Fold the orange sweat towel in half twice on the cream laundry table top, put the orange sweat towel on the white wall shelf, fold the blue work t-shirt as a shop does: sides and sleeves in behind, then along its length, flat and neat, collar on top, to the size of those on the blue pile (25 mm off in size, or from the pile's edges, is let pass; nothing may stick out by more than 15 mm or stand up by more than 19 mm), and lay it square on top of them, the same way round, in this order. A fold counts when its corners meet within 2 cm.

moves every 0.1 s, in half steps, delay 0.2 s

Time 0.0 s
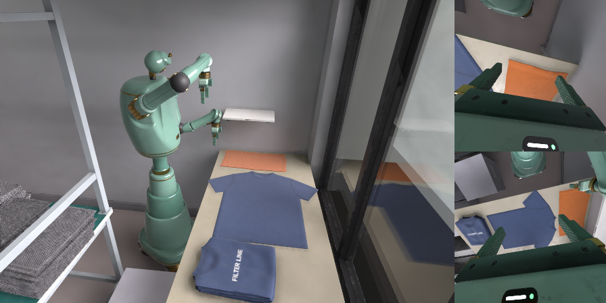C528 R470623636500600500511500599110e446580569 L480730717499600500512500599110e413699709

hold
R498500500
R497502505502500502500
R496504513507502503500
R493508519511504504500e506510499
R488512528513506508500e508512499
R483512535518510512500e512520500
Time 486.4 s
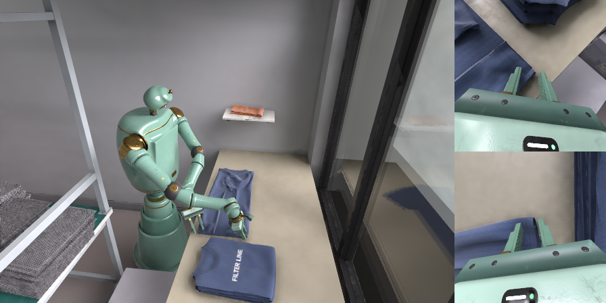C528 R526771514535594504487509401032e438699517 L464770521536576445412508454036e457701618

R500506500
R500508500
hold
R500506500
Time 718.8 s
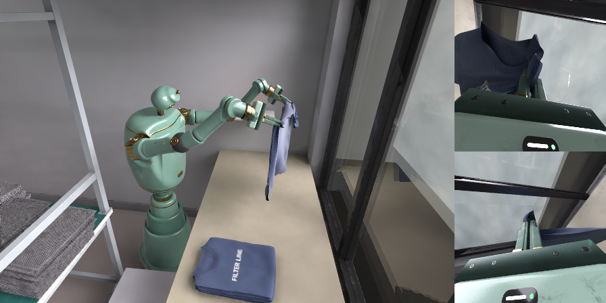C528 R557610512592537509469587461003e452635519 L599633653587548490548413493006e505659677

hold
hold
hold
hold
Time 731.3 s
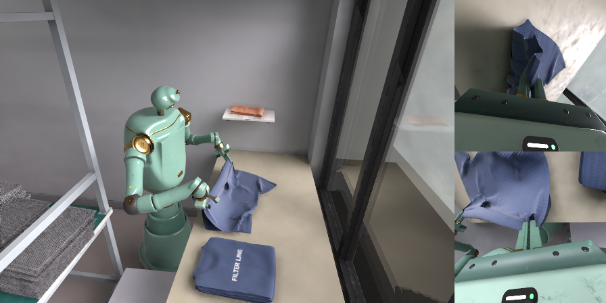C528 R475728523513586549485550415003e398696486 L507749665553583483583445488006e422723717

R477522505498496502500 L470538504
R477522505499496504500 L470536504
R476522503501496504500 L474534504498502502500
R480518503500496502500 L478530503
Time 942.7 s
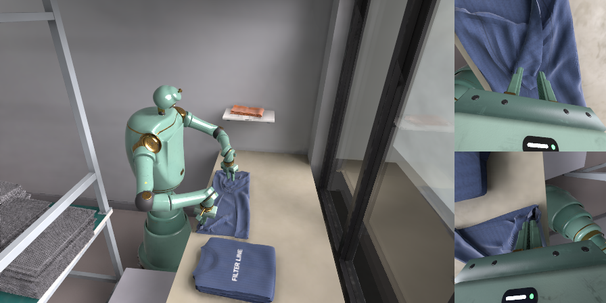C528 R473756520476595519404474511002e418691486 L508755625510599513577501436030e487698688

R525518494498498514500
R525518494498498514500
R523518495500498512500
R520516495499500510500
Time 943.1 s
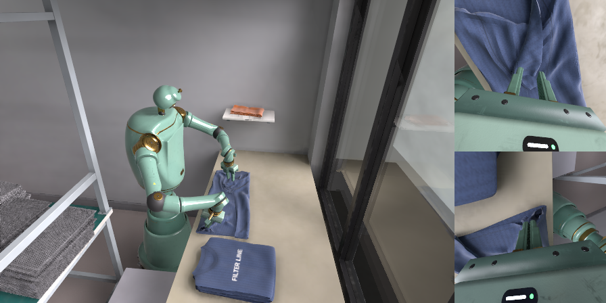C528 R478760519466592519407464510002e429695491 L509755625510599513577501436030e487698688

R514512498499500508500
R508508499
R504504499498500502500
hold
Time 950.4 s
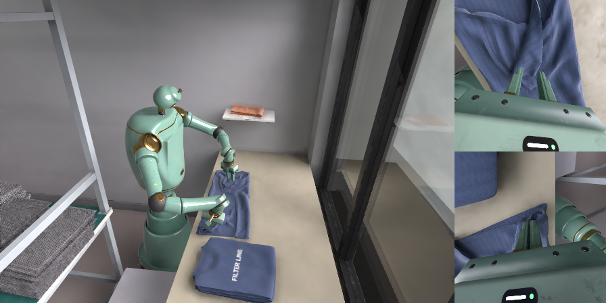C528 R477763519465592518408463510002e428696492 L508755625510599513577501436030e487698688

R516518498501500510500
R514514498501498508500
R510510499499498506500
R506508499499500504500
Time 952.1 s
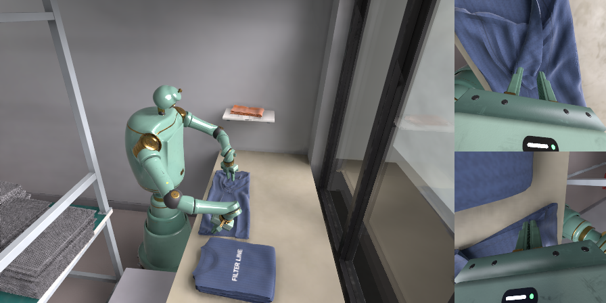C528 R484768519453586519413451508002e441699502 L508755625510599513577501436030e487698688

R504500499
hold
hold
hold
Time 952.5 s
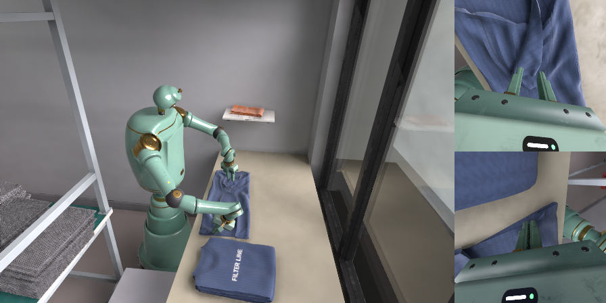C528 R485768518452586519414450508002e442699503 L509755625510599513577501436030e487698688

R498498500500500500515
hold
hold
hold
hold
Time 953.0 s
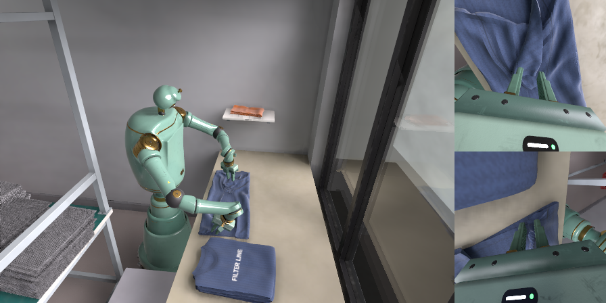C528 R485768518452586519414450508017e442699503 L509755625510599513577501436030e487698688

hold
R504494499
R510488497500500500504
R514482496
R514478496500500498505
R512474496499500490500
R508472499497502482500
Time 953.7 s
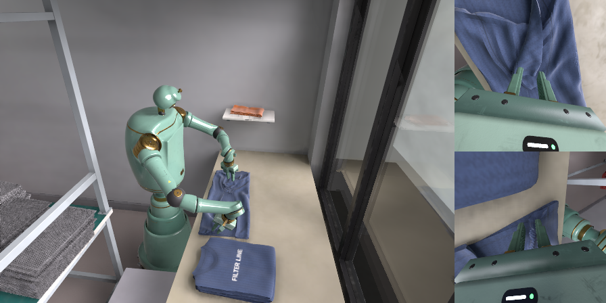C528 R488765518453586519413451508024e444697503 L509755625510599513577501436030e487698688

R507472503497502476500
R509474505496502472504
R511472506498504472500
R510470511500504472500
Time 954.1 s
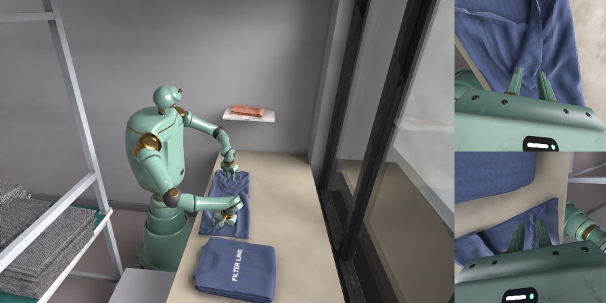C528 R490760518466592517407464510028e437695496 L508755625510599513577501436030e487698688

R512470514500504472500
R512472516500506474504
R513472518501506476500
R511476519501504480500
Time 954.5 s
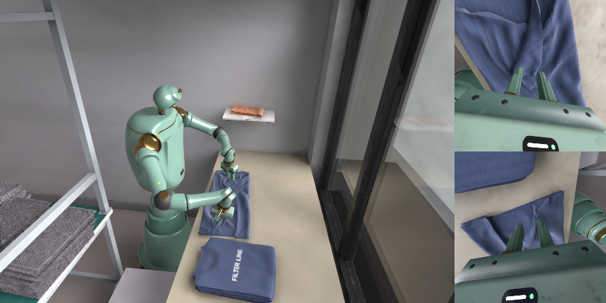C528 R493753521489598517402487514032e429694491 L508755625510599513577501436030e487698688

R510480515500502484500
R506488511500502488500
R503492506
hold
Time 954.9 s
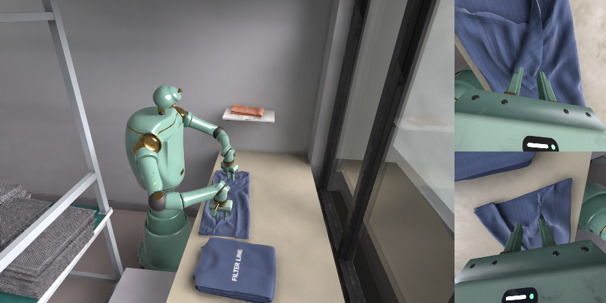C528 R495749524501599517401499516032e426693489 L508755625510599513577501436030e487698688

hold
hold
L500502500500502500500
L500504500500504500500
L502508498500506500500
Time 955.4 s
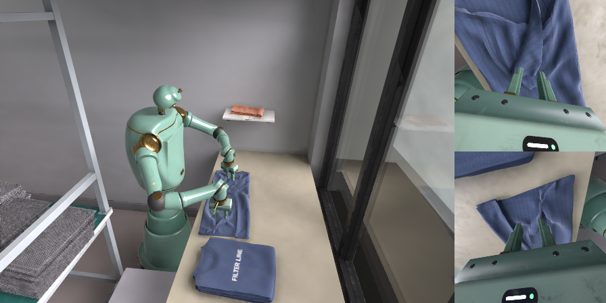C528 R495748524503598517401500517032e426693489 L509755625510599513577501436030e486698688

L501512496500510498500
L501516496500512498500
L501516496500514500500
L501516496498514500500
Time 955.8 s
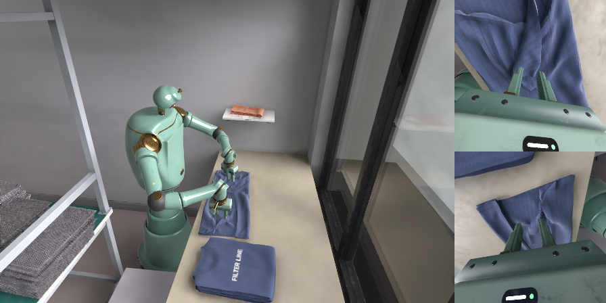C528 R495748524503598517401500517032e426693489 L509758624512599512572500431030e486700688

L501514496498512500500
L502510498500508500500
L502506498500506500500
hold
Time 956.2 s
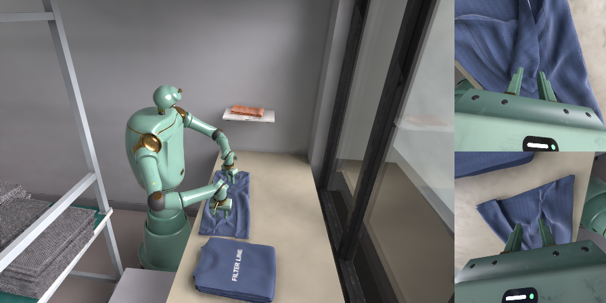C528 R495748524503598517401500517032e426693489 L510760623512599511566500425030e484702687

hold
hold
L498502500
L498506500502500500500
L498512500502500502500
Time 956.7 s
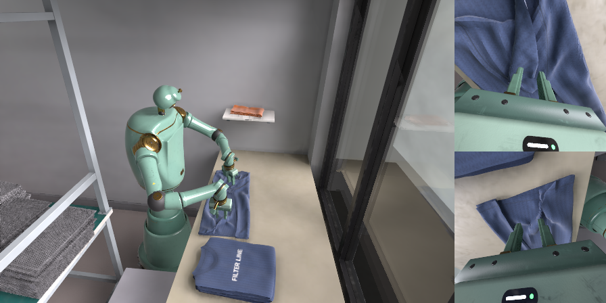C528 R495748524503598517401500517032e426693489 L510761623512599511565500424030e484702687

L500514500502500502500
L500516500502500502500
L498518500502500502500
L498518500502500502500
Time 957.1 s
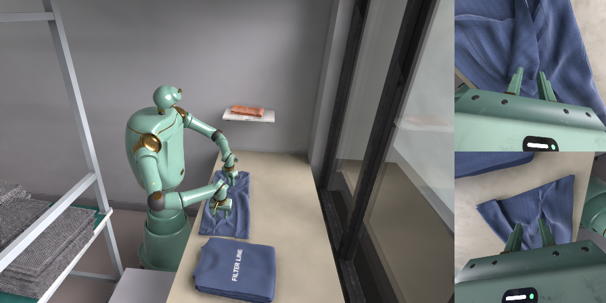C528 R495748524503598517401500517032e426693489 L510764623511599512565502424030e484703686

L498514500502500502500
L500510500502500502500
L500508500
hold
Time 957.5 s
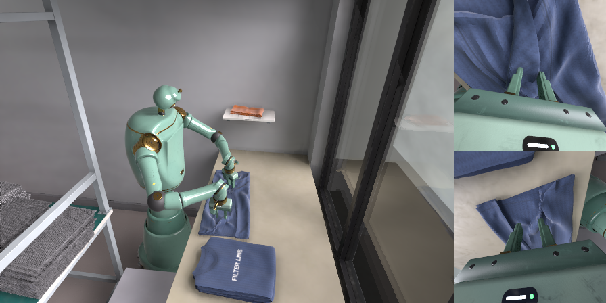C528 R495748524503598517401500517032e426693489 L509768623510599514564505424030e483705684

hold
hold
L498498500
L498494500
L500490500
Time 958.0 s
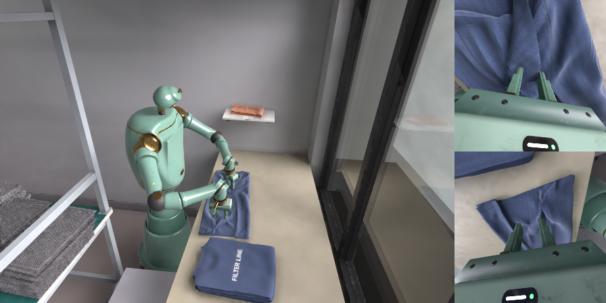C528 R495748524503598517401500517032e426693489 L509768623509599514564505424030e483705684

L500490500500500500503
L502492500
L502492498
L503494493
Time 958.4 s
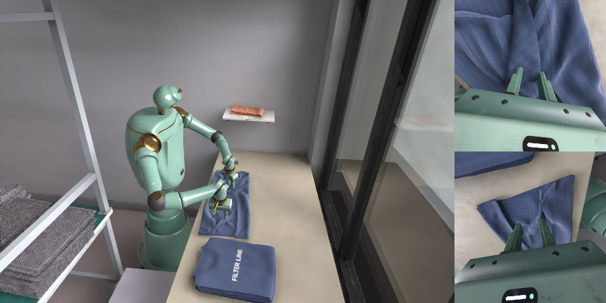C528 R495748524503598517401500517032e426693489 L510767623509599514564505424033e484704684

L505498493
L503502495
L502506498500500500503
L500508500
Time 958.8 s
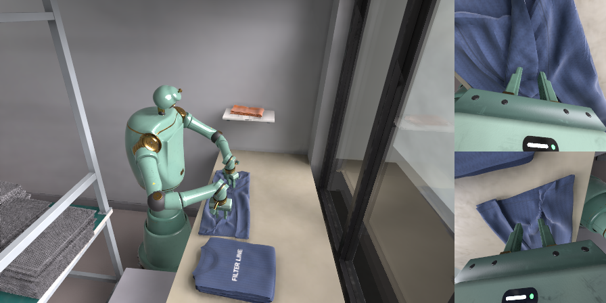C528 R495748524503598517401500517032e426693489 L510766622509599514564505424033e484704683

L498508502
L498508502500500500497
L500506500
L500504500
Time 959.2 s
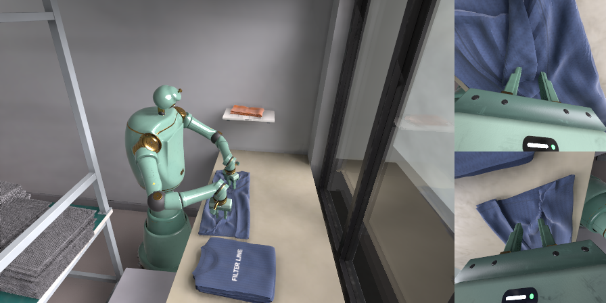C528 R495748524503598517401500517032e426693489 L510768622509599515564505424033e483705683

hold
hold
hold
L498498500500500500503
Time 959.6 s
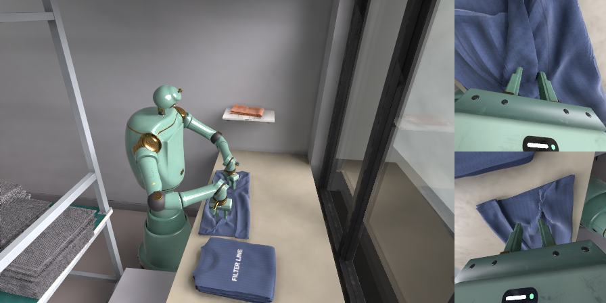C528 R495748524503598517401500517032e426693489 L511769622509599514564505424033e483705682

hold
L500500500
L500500500500500500497
hold
hold
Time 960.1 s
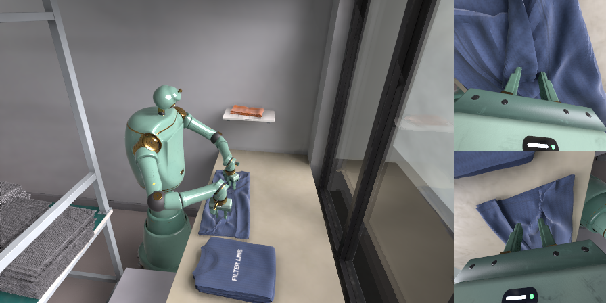C528 R495748524503598517401500517032e426693489 L511769622509599515564505424036e483705682

hold
L500498500500500500495
hold
hold
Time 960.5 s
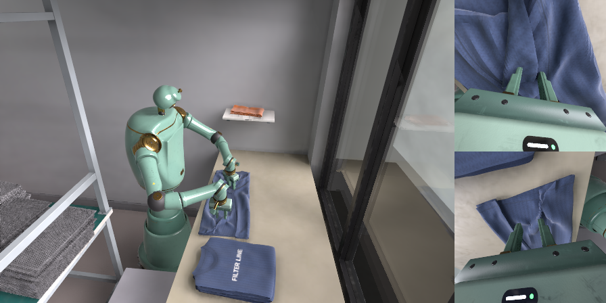C528 R495748524503598517401500517032e426693489 L511769622509599515564505424028e483705682

L500500500500500500490
L500500500500500500490
L500500500500500500503
hold
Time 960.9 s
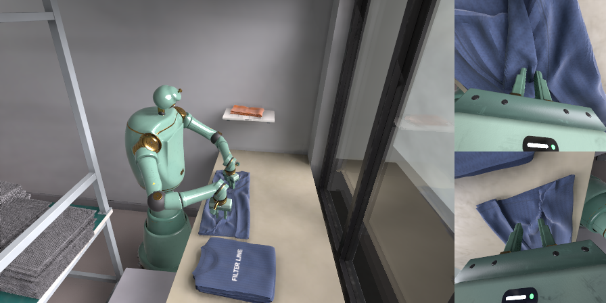C528 R495748524503598517401500517032e426693489 L511769622509599515564506424018e483705682

L498498500500500500490
hold
L500500500
hold
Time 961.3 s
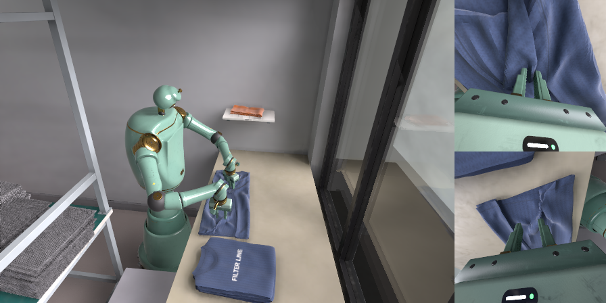C528 R495748524503598517401500517032e426693489 L511769622509599515564506424012e483705682

L500500498500500500495
hold
L500498500500500500503
hold
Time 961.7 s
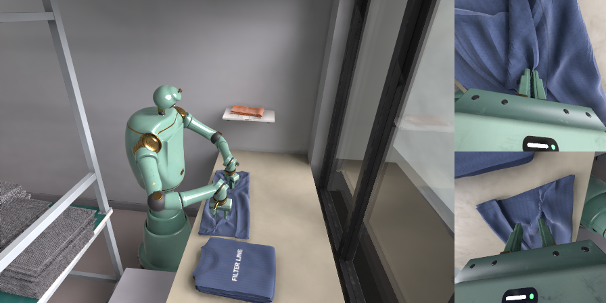C528 R495748524503598517401500517032e426693489 L511769621509599515564506424005e483705682

L500498500500500498495
hold
L498500500
hold
hold
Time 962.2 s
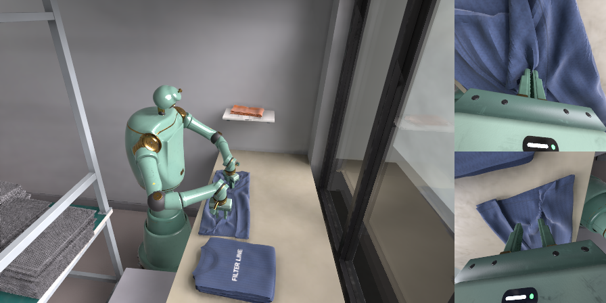C528 R495748524503598517401500517032e426693489 L511769621510598515564505424004e483705682

hold
L498498502
L496494503
L495490505500500498500
L491488509502500498500
L489486510501500496500
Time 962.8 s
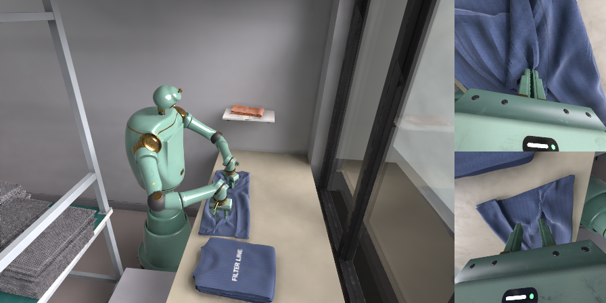C528 R495748524503598517401500517032e426693489 L510768622510598515564505424004e483705683

L489486510501500496500
L490486512501498494500
L490486512501498494500
L490486512499498492500
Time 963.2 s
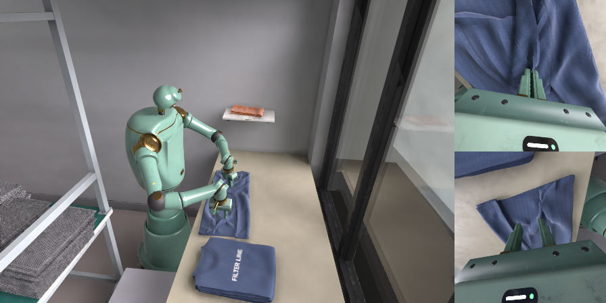C528 R495748524503598517401500517032e426693489 L508765624513598515565503424004e484703686

L490486512499498492500
L490486512499498494500
L491488509501496494500
L493492507
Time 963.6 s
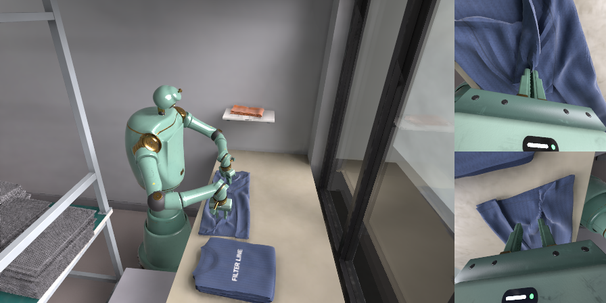C528 R495748524503598517401500517032e426693489 L506762626519597515566499425004e484703690

L497496505500500498500
L498498502500500498500
hold
hold
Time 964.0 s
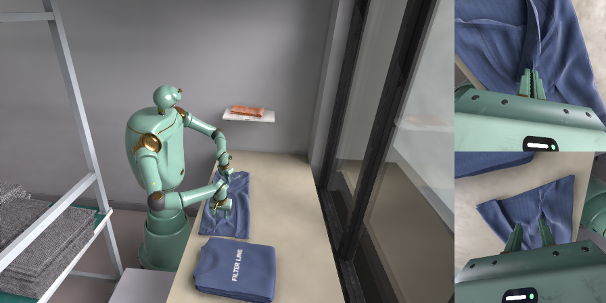C528 R495748524503598517401500517032e426693489 L505761628521597515567497426004e484702691

hold
L496496503500500498500
L493494507499498494500
L490492512499498490500
L488490516498496486500e491508520
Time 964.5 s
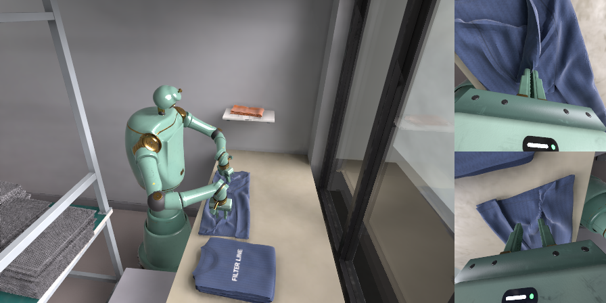C528 R495748524503598517401500517032e426693489 L505760628522596515567496426004e483702692

L484492518498496484500
L483494521499496482500
L483496521499494482500
L483498521497492482500
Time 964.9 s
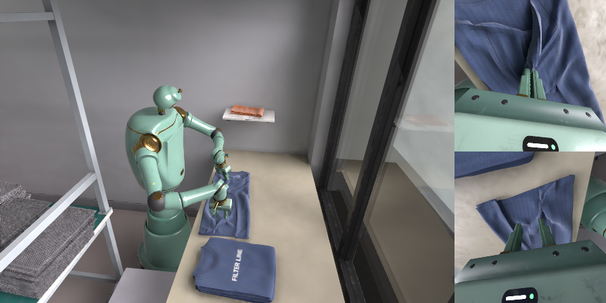C528 R495748524503598517401500517032e426693489 L502759631532594514569487428004e481703697

L483504521497492482500
L483508521497492480500
L483512523497492480500
L483512521497492482500
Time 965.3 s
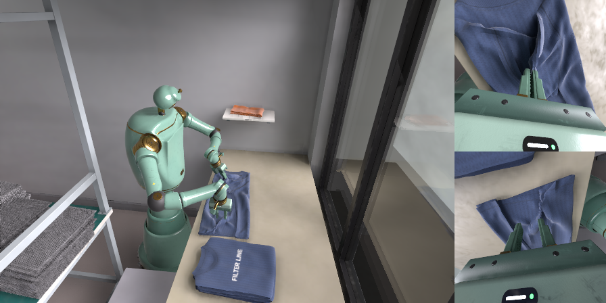C528 R495748524503598517401500517032e426693489 L498759636544589515570477432004e478706701

L483514521498492484500
L484514518498492484500
L488514516498492484500
L488514514496492488500
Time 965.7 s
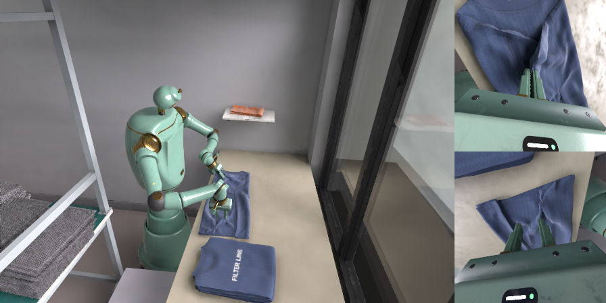C528 R495748524503598517401500517032e426693489 L495762640554583516570466437004e474709704

L491512509497494490500
L493508507499496492500
L497502505499498496500
L498500500
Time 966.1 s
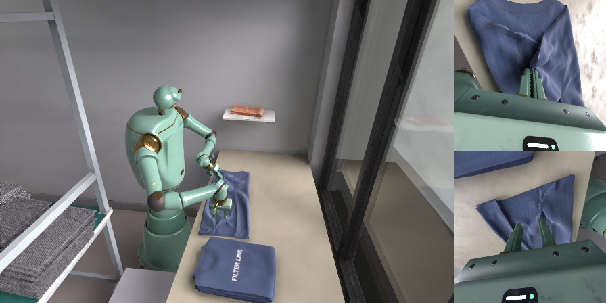C528 R495748524503598517401500517032e426693489 L493765643560578517570459442004e471712705

L500500500
hold
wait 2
L500502500
L502504502
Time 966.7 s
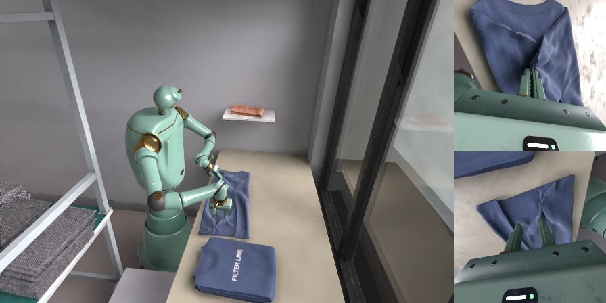C528 R495748524503598517401500517032e426693489 L493765643561578517570458442004e471712705

L502506502
L500504502500500500515
L500504500
L500504500
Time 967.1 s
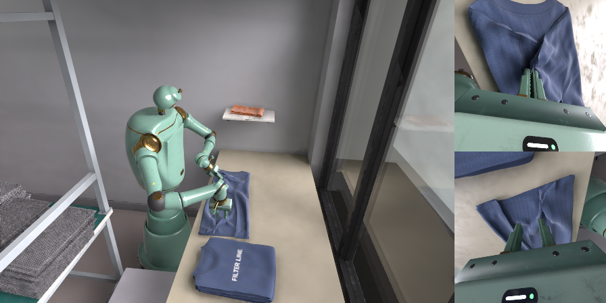C528 R495748524503598517401500517032e426693489 L493766643561577517570458442019e471712705

hold
hold
hold
L494494501500500500503
L488486500500500500506
